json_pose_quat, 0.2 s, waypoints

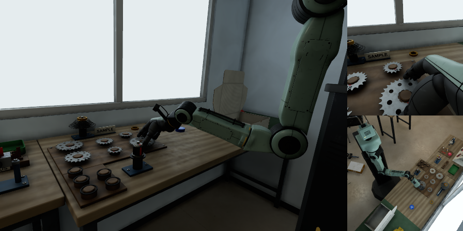R 468 391 21, 16 59 -79, 98 -17 7, 104, tips 21 -4 150, 31 117 151, 8 123 150, -13 49 71. Base. Camera -327 555 331, 91 -35 -23, -34 -94 6
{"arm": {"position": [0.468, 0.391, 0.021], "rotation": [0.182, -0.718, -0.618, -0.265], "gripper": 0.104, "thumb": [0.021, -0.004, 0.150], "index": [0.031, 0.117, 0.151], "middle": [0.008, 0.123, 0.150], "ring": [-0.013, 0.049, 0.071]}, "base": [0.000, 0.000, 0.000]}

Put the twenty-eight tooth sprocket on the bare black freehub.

{"arm": {"position": [0.469, 0.390, 0.023], "rotation": [0.179, -0.718, -0.618, -0.267], "gripper": 0.090, "thumb": [0.020, 0.002, 0.151], "index": [0.031, 0.115, 0.151], "middle": [0.008, 0.119, 0.151], "ring": [-0.013, 0.050, 0.068]}}
